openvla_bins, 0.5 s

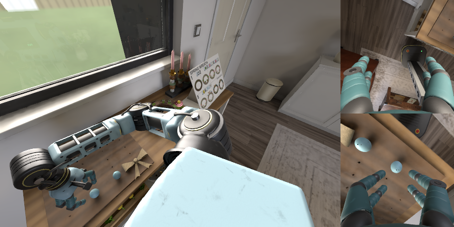R -320 283 431, 0 71 71, -16 70 -70, 46, tips 19 -31 131, 19 31 131, -19 31 131, -19 -31 131. L -389 386 37, 0 70 71, 39 -65 65, 112, tips 19 66 131, 19 -66 131, -19 -66 131, -19 66 131. Base. Head -67 45. Camera 581, 0 -70 -71

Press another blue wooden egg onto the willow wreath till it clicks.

128 127 129 128 128 128 105 128 128 128 128 128 128 128 128 128 128 128 128 128 128 128 128 128 128 255 128 128 128 128 128 128 128 128 128 128 128 128 128 128 128 128 128
